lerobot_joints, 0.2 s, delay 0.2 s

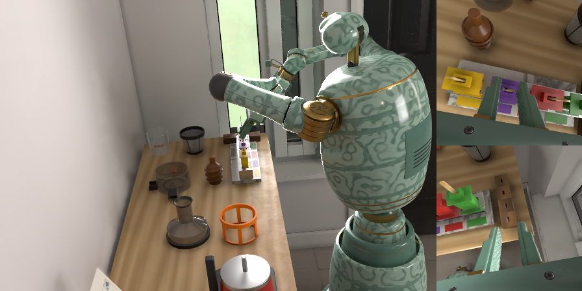R joints 107 46 -95 109 -120 61 9, 589 -116 176, 45 42 -79, 69 -72 1, 23. L joints 123 22 -115 117 -140 111 102, 501 145 151, 40 38 -84, 69 -72 0, 23. Torso joints 224. Base. Camera -739 1445 1040, 65 -61 -46, -72 -69 -10
{"right_j1.pos": 107.1, "right_j2.pos": 46.1, "right_j3.pos": -95.1, "right_j4.pos": 109.5, "right_j5.pos": -120.2, "right_j6.pos": 60.6, "right_j7.pos": 8.9, "right_grip.pos": 21, "left_j1.pos": 123.5, "left_j2.pos": 21.9, "left_j3.pos": -114.6, "left_j4.pos": 117.5, "left_j5.pos": -139.6, "left_j6.pos": 110.8, "left_j7.pos": 102.0, "left_grip.pos": 21, "t1.pos": 224.5, "forward.pos": 0.0, "left.pos": 0.0, "turn_left.pos": 0.0}

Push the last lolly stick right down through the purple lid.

{"right_j1.pos": 107.1, "right_j2.pos": 46.1, "right_j3.pos": -95.1, "right_j4.pos": 109.4, "right_j5.pos": -120.2, "right_j6.pos": 60.6, "right_j7.pos": 8.9, "right_grip.pos": 21, "left_j1.pos": 131.1, "left_j2.pos": 17.2, "left_j3.pos": -107.4, "left_j4.pos": 118.9, "left_j5.pos": -131.5, "left_j6.pos": 118.5, "left_j7.pos": 100.5, "left_grip.pos": 21, "t1.pos": 224.6, "forward.pos": 0.0, "left.pos": 0.0, "turn_left.pos": 0.0}
